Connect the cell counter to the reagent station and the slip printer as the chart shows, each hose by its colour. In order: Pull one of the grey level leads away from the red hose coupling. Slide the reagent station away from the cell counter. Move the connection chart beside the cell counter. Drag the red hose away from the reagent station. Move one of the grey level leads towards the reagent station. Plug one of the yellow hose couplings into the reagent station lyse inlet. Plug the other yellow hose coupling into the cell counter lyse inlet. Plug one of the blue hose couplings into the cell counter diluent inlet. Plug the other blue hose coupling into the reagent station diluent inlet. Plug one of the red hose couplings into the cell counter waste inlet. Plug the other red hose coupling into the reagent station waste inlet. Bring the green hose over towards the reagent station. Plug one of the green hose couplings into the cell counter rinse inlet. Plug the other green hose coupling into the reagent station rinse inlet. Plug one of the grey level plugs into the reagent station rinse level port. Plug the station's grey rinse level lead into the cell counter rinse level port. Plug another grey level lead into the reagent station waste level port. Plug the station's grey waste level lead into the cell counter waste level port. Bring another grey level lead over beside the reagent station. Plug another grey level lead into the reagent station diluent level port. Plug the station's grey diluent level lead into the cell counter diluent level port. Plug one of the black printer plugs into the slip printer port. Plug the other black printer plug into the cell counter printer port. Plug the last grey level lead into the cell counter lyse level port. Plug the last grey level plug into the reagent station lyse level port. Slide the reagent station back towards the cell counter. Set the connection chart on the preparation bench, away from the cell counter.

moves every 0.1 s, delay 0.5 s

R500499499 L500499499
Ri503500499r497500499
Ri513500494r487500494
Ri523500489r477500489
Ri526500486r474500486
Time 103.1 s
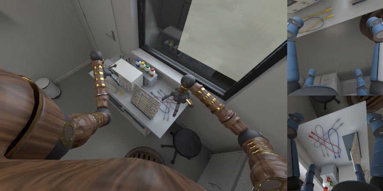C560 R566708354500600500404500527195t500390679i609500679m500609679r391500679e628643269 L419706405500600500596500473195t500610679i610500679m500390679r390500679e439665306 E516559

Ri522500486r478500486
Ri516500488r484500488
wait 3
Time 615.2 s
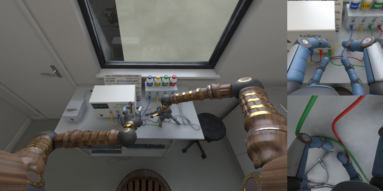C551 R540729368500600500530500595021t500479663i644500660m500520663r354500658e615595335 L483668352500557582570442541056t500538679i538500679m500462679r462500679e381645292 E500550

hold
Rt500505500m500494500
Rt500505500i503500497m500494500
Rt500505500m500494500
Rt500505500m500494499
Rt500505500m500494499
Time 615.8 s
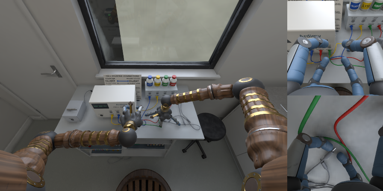C551 R540729368500600500530500595017t500481663i643500660m500519663r354500658e616595335 L483668352500557582570442541056t500538679i538500679m500462679r462500679e381645292 E500550

Rt500505500m500494500
Rt500505500m500494502
Rt500501499m500498499
Rt500505496i502500498m500493494r502500502
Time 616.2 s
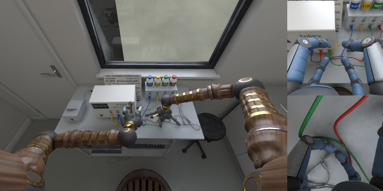C551 R540729368500600500530500595004t500488663i642500661m500512664r354500658e616595335 L483668352500557582570442541056t500538679i538500679m500462679r462500679e381645292 E500550

Ri501500499m500493494r504500504
Rr505500504
Rt500506496i500500499m500492494r507500505
hold
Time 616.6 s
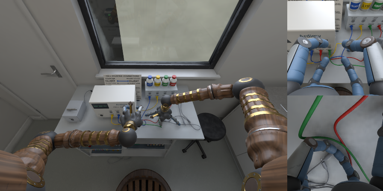C551 R539728368500600500530500595000t500492664i642500661m500507665r354500658e616595335 L483668352500557582570442541056t500538679i538500679m500462679r462500679e381645292 E500550

Rt500507495i500500499m500490493r505500504
R500499499
R500498499t500508495i503500498m500488492r504500503
R500494499t500508494i503500498m500488491r505500503
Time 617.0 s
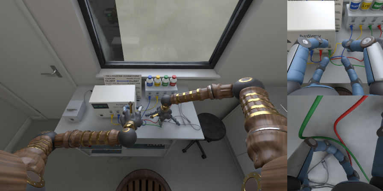C551 R539728368500600500530500595000t500492663i640500663m500507664r358500661e616595335 L483668352500557582570442541056t500538679i538500679m500462679r462500679e381645292 E500550

R500489499t500509493i501500499m500487490r507500505
R500484499i497500502r508500505
R500480498i495500504r508500505e503486502
R500482499i493500505r508500505
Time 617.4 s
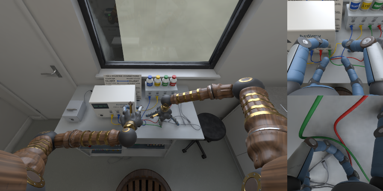C551 R539728368500600500530500595000t500492664i635500667m500507664r364500665e616594335 L483668352500557582570442541056t500538679i538500679m500462679r462500679e381645292 E500550

R500491499i493500504r509500505
Ri496500503r508500504
R500499500i497500502
Ri496500502r504500502
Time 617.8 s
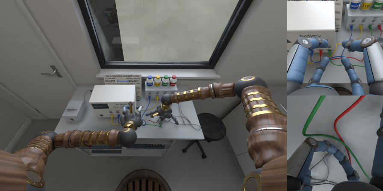C551 R539724367500600500530500595000t500492664i635500667m500507664r370500669e617592335 L483668352500557582570442541056t500538679i538500679m500462679r462500679e381645292 E500550

Ri500500499r503500501
R500497499t500509492m500486489 L501499499
R500487499t500510492m500485488 L505499501500500497500
R500476499500501501500t500510491 L510500504500500494500
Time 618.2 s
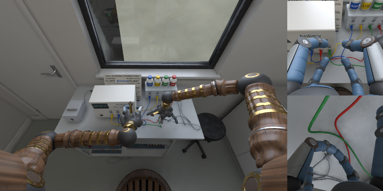C551 R540720367500600500530500595000t500492664i629500671m500507664r381500675e618588335 L483668352500557582570442541056t500538679i538500679m500462679r462500679e381645292 E500550

R501472499501505505500e515486493 L514500505501500491500
R503475501502509509500t500511490m500483486 L516500505502501489500
R504480503502511512500t500513489m500481483 L515500505502501488500e498505489
R504485503501512514500t500515487m500478480 L514500506501501488500e498505488
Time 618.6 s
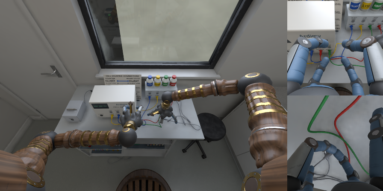C551 R540718368500600500530500595000t500492664i622500675m500507664r384500677e619587335 L484668352500557582570441541056t500538679i538500679m500462679r462500679e381646292 E500550

R504487504500513514500t500516485m500476477 L513499506501501488500
R504488504500513514500t500515487i506500496m500478480r501500501 L512500505501501488500
R503489505500512515500t500514487m500479481 L511500504501501488500
R503490504499512515500t500511490i505500497m500483486r503500501 L511500504501501488500
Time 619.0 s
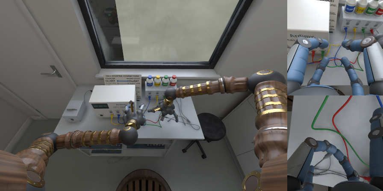C551 R540707368491600502539501592000t500492664i623500675m500507664r384500677e629583329 L490668355509556583561431540056t500538679i538500679m500462679r462500679e382648289 E500550

R504490504498512514500i505500497r501500500e519515473 L511500504501501488500
R504491504498511514500t500513488i506500496m500481483e516516474 L510500504501501488500
R504492505498511515500t500512489i504500497m500481484r499500500e515519472 L510500504500501488500
R504492505497511515500t500511490m500483486e512524471 L510500505500501488500
